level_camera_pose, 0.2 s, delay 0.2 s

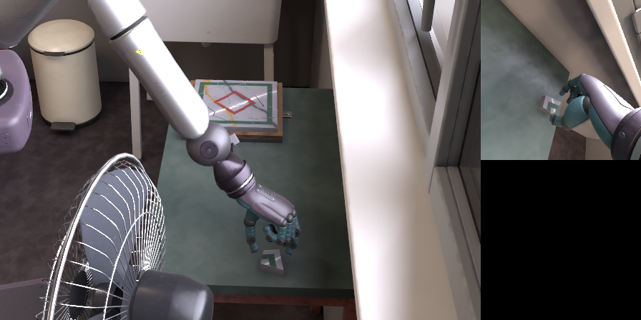R 67 1003 1065, 0 98 -20, 100 -2 -10, 31, tips 15 15 124, 15 78 125, 7 44 74, -10 41 66, -21 39 60. Base. Camera 1052, 1 60 80, 100 -1 0
R517751516500598480600498490031t500500500i500500500m500500500r500500500l500500500 B500500500

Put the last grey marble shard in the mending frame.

R517756517500598480600498490031
